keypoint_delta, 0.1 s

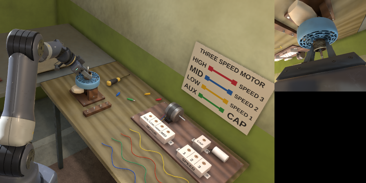R -156 729 1077, 62 73 29, -41 -1 91, 38. Base. Camera 869, 9 60 80, 99 -14 0

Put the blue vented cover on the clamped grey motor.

R500504499496499510504499492
